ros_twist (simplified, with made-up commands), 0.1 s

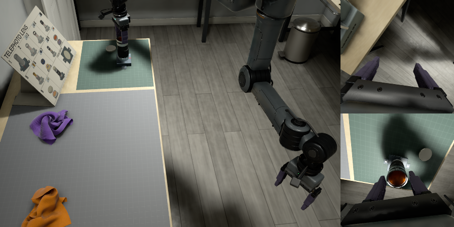R 293 -419 147, -1 0 -100, 0 -100 0, 63. L 152 622 127, 12 4 -99, 12 -99 -3, 94. Base. Camera 773 876 1008, -36 -60 -71, -87 49 4

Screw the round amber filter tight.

right_twist: {linear: {x: 0.000, y: 0.000, z: 0.000}, angular: {x: 0.04, y: 0.00, z: 2.00}}
right_gripper: {position: 0.063}
left_twist: {linear: {x: 0.000, y: 0.000, z: 0.000}, angular: {x: 0.00, y: 0.00, z: 0.00}}
left_gripper: {position: 0.094}
cmd_vel: {linear: {x: 0.000, y: 0.000}, angular: {z: 0.00}}
